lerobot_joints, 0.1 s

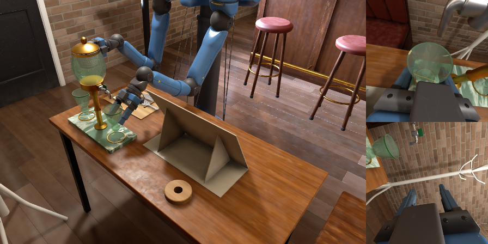R joints 5 7 132 16 -50 -100, 619 -212 999, 99 13 0, 0 0 100, 62. L joints -6 27 99 -6 -74 4, 732 173 861, 80 3 -60, 1 -100 -3, 65. Torso joints 477. Base. Camera 1250 1024 1551, -60 -54 -59, -68 73 2
{"right_j1.pos": 4.6, "right_j2.pos": 7.1, "right_j3.pos": 131.7, "right_j4.pos": 15.7, "right_j5.pos": -50.1, "right_j6.pos": -100.1, "right_grip.pos": 66, "left_j1.pos": -5.8, "left_j2.pos": 27.4, "left_j3.pos": 99.2, "left_j4.pos": -6.4, "left_j5.pos": -74.1, "left_j6.pos": 4.5, "left_grip.pos": 69, "t1.pos": 476.8, "forward.pos": 0.0, "left.pos": 0.0, "turn_left.pos": 0.0}

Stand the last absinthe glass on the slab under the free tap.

{"right_j1.pos": 4.6, "right_j2.pos": 7.1, "right_j3.pos": 131.8, "right_j4.pos": 15.8, "right_j5.pos": -50.1, "right_j6.pos": -100.1, "right_grip.pos": 66, "left_j1.pos": -5.7, "left_j2.pos": 28.9, "left_j3.pos": 96.9, "left_j4.pos": -6.1, "left_j5.pos": -75.3, "left_j6.pos": 4.3, "left_grip.pos": 65, "t1.pos": 476.9, "forward.pos": 0.0, "left.pos": -0.1, "turn_left.pos": 0.0}
